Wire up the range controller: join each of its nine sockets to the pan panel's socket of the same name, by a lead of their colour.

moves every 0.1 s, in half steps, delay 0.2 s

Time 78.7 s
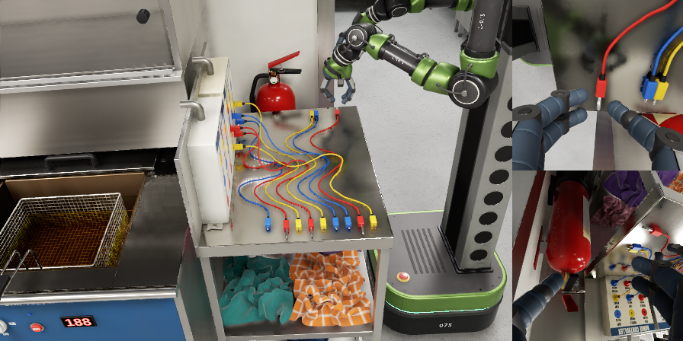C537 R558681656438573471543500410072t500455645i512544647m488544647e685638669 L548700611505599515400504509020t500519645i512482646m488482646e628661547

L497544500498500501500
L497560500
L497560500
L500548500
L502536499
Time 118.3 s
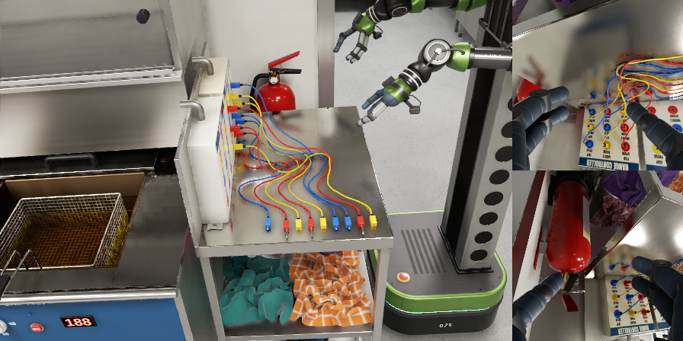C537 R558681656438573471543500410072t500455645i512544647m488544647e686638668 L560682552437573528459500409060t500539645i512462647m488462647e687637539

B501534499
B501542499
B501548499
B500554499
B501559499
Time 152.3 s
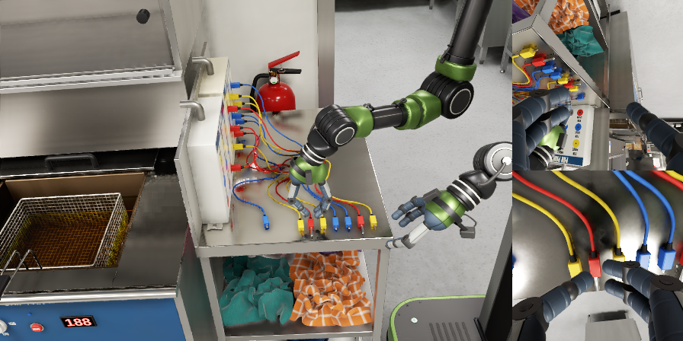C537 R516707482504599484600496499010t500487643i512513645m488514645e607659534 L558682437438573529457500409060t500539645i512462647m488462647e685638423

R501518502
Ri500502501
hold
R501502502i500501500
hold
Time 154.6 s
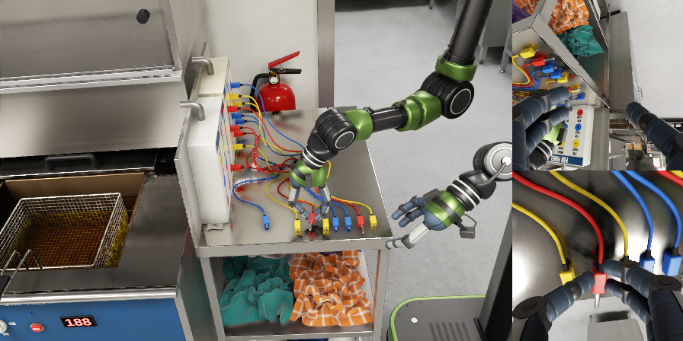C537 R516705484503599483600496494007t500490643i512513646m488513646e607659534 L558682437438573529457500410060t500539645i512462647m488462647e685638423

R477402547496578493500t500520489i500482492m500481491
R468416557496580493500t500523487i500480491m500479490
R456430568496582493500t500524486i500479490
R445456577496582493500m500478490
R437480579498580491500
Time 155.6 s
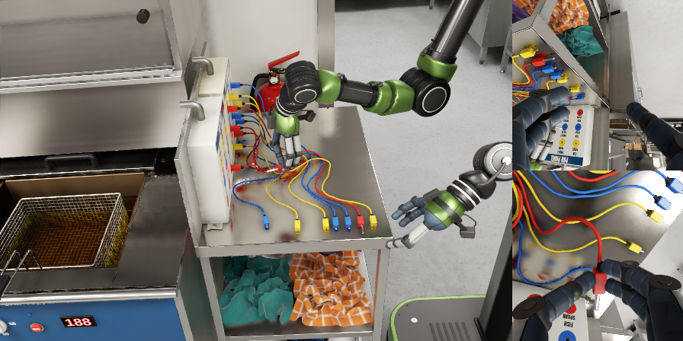C537 R500685506493598479550485414006t500490643i512513646m488513646e590654531 L558682437438573529457500409060t500539645i512462647m488462647e685637423

R419584539500540497500t500521489i500481492m500480491
R423578527t500524487i500479490m500478490
R439562516
R460538509t500523487
hold
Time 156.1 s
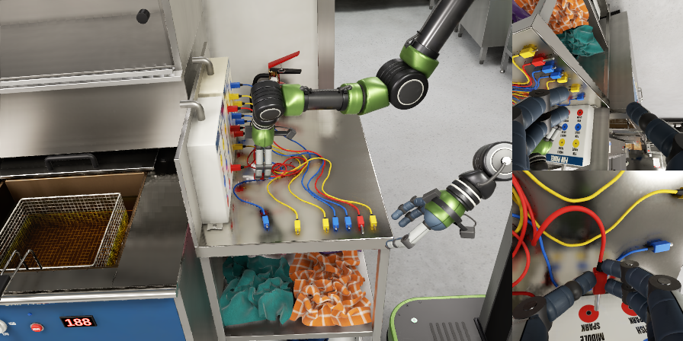C537 R484700516489598481512483402006t500490643i512513646m488514646e576647531 L557682437438573529457500409060t500539645i512462647m488462647e685637423

hold
Rt500518490i500483492m500482492
Rt500516493i500486494m500484494
hold
R501500502
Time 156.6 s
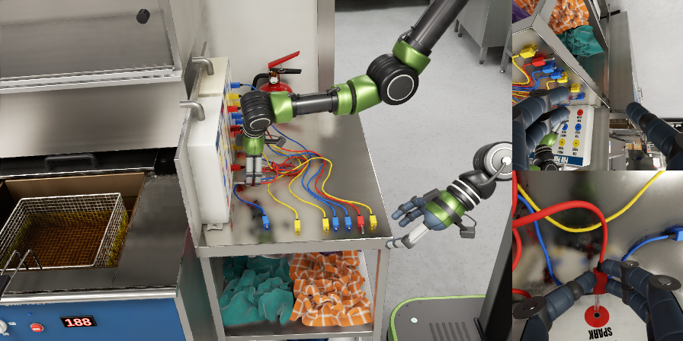C537 R479705517489598482512483402006t500490643i512513646m488514646e571644531 L558682437438573529457500410060t500539645i512462647m488462647e685637423

R498502501500494500500
R494502502501490502500
R489502502500490503500
R486500502
R481498503
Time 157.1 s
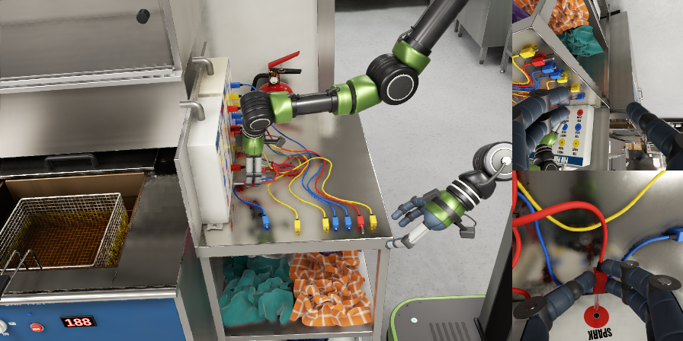C537 R478705517489598482515483403007t500490644i512513646m488514647e571643531 L558682437438573529457500409060t500539645i512462647m488462647e685637423

R477498501500500503500
R477498501
R476498500501500504500
R476498500
R474498501
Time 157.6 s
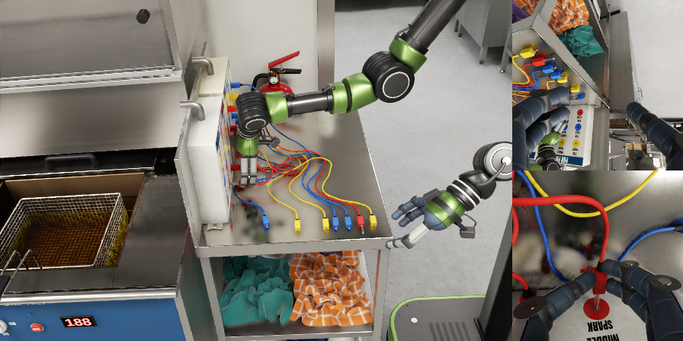C537 R474705517488597481517483403006t500490644i512513646m488514647e567641530 L558682437438573529457500409060t500539645i512462647m488462647e685637423

R469496501500500506500t500519490i500482492m500482492
R460498500t500521488i500480491m500479490
R460502500500500506500t500524486i500478490m500477489
R460500500t500523487
R460500500
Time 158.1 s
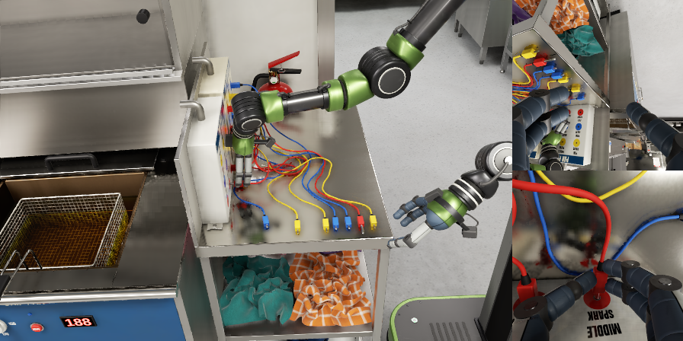C537 R471705517487597482518484403006t500491643i512514646m488514647e564638530 L558682437438573529457500410060t500539645i512462647m488462647e685637423

hold
R484502500500502500500
R499502498500502497500
hold
R499502498
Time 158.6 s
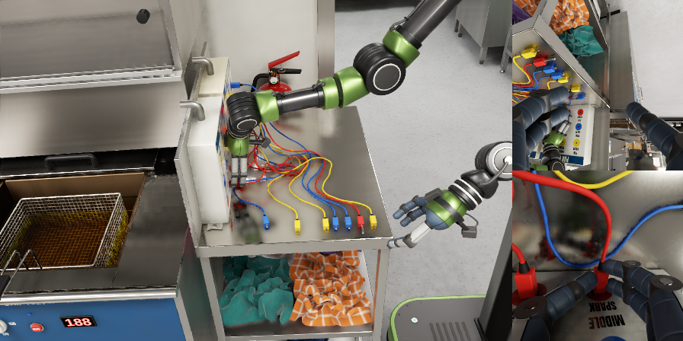C537 R468705517487597482518484403006t500492643i512514646m488514647e562636529 L558682437438573529457500410060t500539645i512462647m488462647e685638423

R499502498499500498500
hold
hold
hold
R502502499
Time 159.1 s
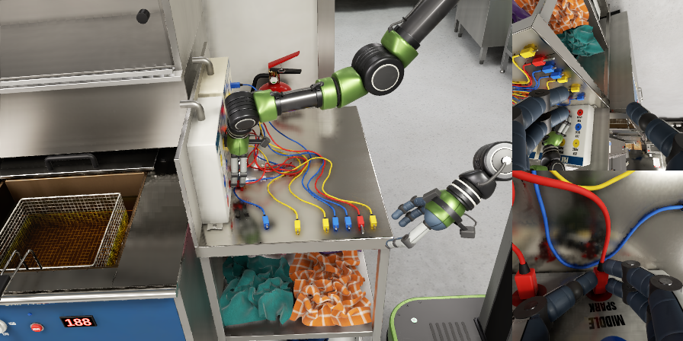C537 R468705517488598481517484403006t500492643i512514646m488514647e561636529 L558682437438573529457500409060t500539645i512462647m488462647e685638423

R504502499
hold
hold
hold
hold
hold
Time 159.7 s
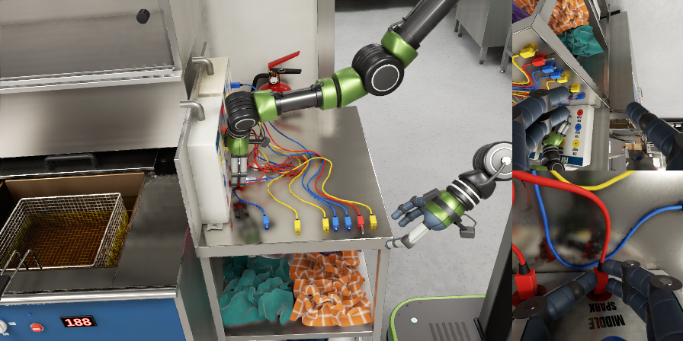C537 R468705517488598481517484403006t500492643i512514646m488514647e562636530 L558682437438573529457500409060t500539645i512462647m488462647e685638423

R506502498
R507502499
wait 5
R503498500
hold
hold
hold
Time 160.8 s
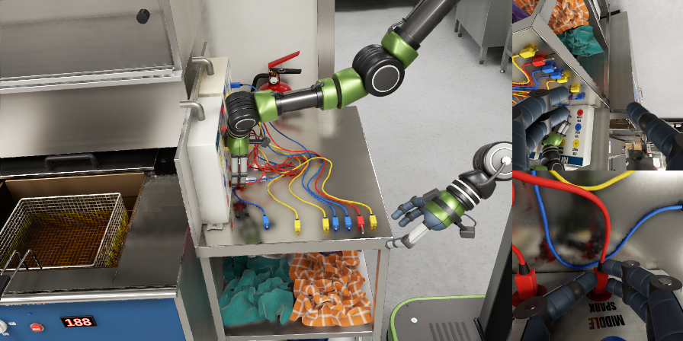C537 R468705517488598481517484403006t500492643i512514646m488514647e562636530 L558682437438573529457500410060t500539645i512462647m488462647e685637423

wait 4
Rt500522488m500477489
Rt500514493i500485494m500484493
Rt500500499i500496498m500495497
Rt500491502i500503500m500502499
Rt500490503i500504501m500503500
Rt500491503i500505501m500503500
R503496503t500496501
R508484501i500501500m500501500
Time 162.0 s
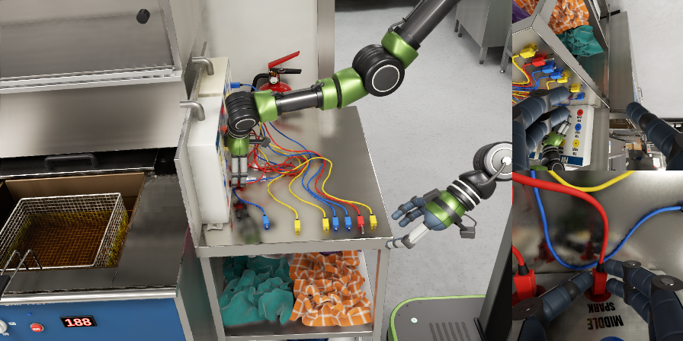C537 R469705517488598481517484403017t500483645i512516646m488516647e562636530 L558682437438573529457500409060t500539645i512462647m488462647e685637423

R521470497501498502500t500501500
R549452489501484502500t500501500i500499500
R581442480503468503500
R612446463502448506500
R632458451502434506500
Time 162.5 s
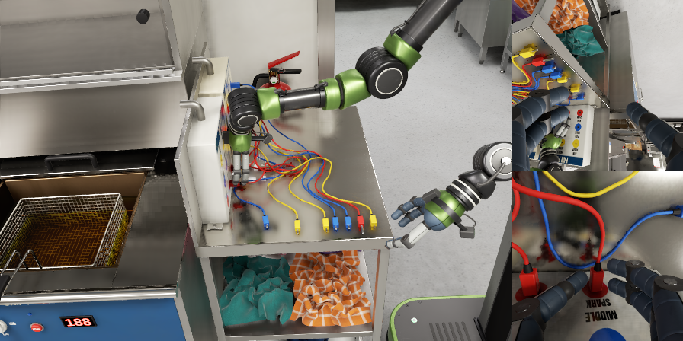C537 R471701517488598482519484403020t500481646i512518647m488518647e565639530 L557682437438573529457500410060t500539645i512462647m488462647e685637423

R644474443505424506500
R647482438505420506500
R649490436505418506500
R647492435505418506500
R647496435505418506500
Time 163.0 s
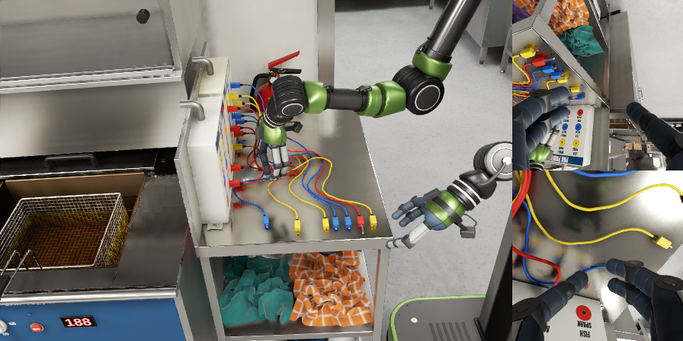C537 R496693507492598480558488420020t500481646i512518647m488518647e590654532 L558682437438573529457500410060t500539645i512462647m488462647e685637423

R646500433505418506500
R646506433504418505500
R642514434504422505500
R635524438503430503500
R619534444503444503500
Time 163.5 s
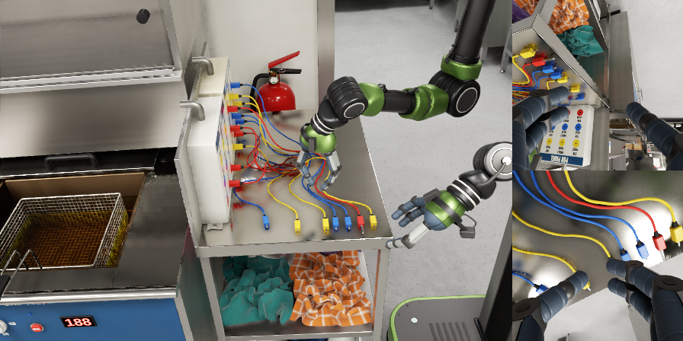C537 R528693492500598483595495469020t500481646i512518647m488518647e618661540 L558682437438573529457500410060t500539645i512462647m488462647e685638423

R588540460501464502500
R555540475
R526528488
R512516495
hold
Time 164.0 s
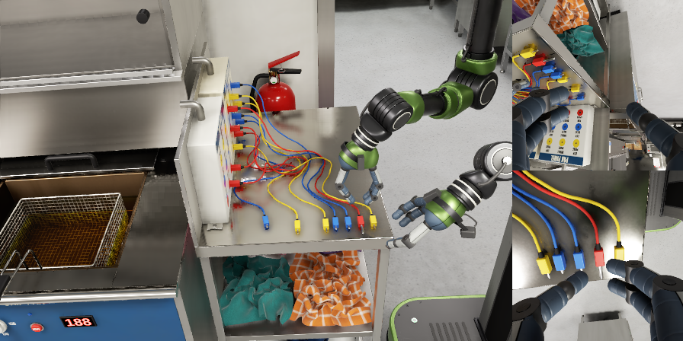C537 R547699483503599485600497499020t500481646i512518647m488518647e627661546 L558682437438573529457500410060t500539645i512462647m488462647e685638423

hold
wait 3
R498500501
hold
R497500500
hold
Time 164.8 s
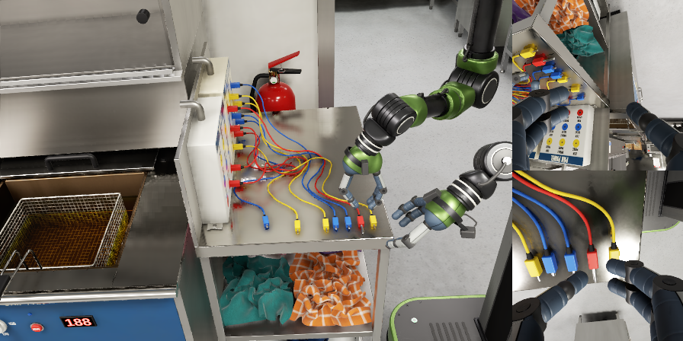C537 R548701482503599485600497499020t500481646i512518647m488518647e627661547 L558682437438573529457500409060t500539645i512462647m488462647e685638423

hold
hold
R498520501
R496540501
R496554501
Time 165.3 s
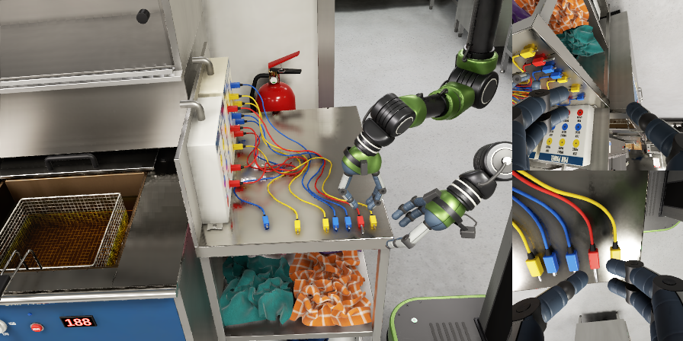C537 R547701482503599485600497499020t500481646i512518647m488518647e627661546 L558682437438573529457500409060t500539645i512462647m488462647e685638423

R498556501
R500546500
R501536502
hold
R501512502
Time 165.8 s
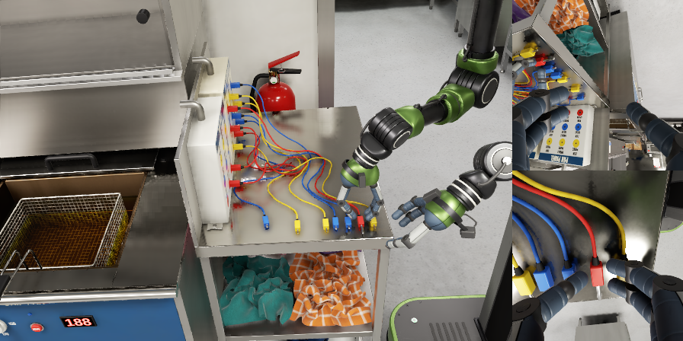C537 R547710482503599485600497499019t500481646i512517647m488518647e628661547 L558682437438573529457500409060t500539645i512462647m488462647e685638423

hold
hold
hold
hold
Rt500505500i500495500m500495500
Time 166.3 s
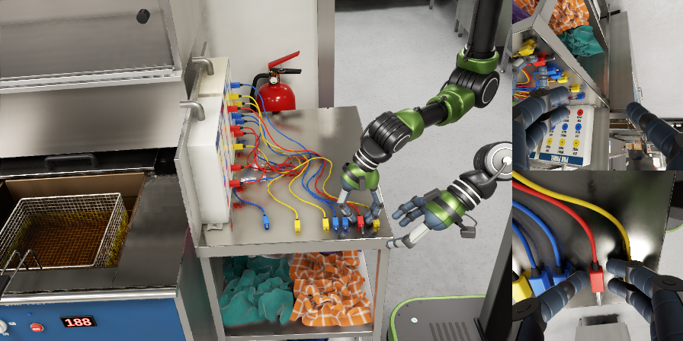C537 R547712482503599485600497499019t500481646i512517647m488518647e628661547 L558682437438573529457500410060t500539645i512462647m488462647e685637423

hold
Rt500505500m500495500
Rt500505500i500495500m500495500
Rt500506498i500496499m500496499
Rt500516492i500488495m500488495
Rt500525486i500480491m500480490
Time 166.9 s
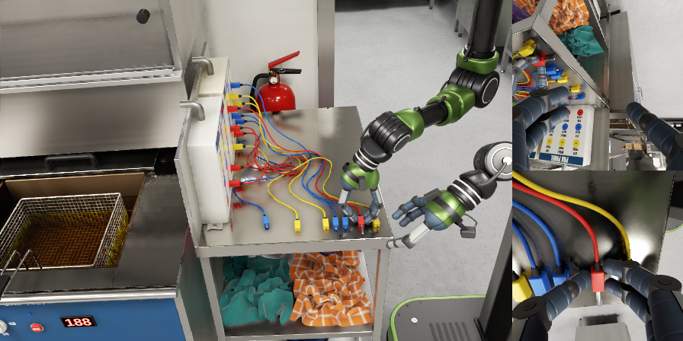C537 R547712482503599485600497499011t500486646i512514647m488513647e628661547 L558682437438573529457500410060t500539645i512462647m488462647e685637423

Rt500525485i500479490m500479489
Rt500525485i500478490m500478489
hold
R500490503
R500476503
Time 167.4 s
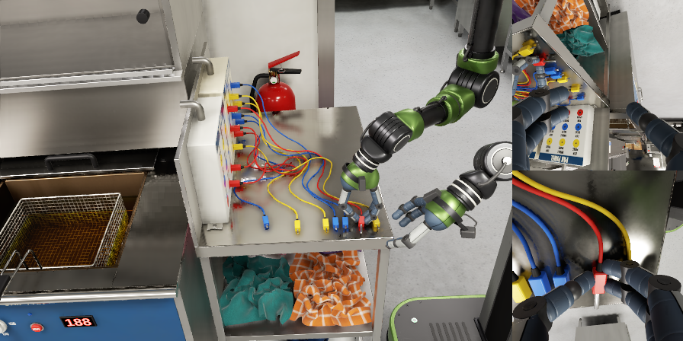C537 R547712482503599485600497499006t500490644i512513646m488513647e628661547 L558682437438573529457500409060t500539645i512462647m488462647e685638423

R495446507497506500500t500522488i500480491m500479490
R491414511497518500500t500517492i500485494m500484493
R478392517497536497500
R466382522498556494500
R444390527496570493500t500520489i500482492m500482491
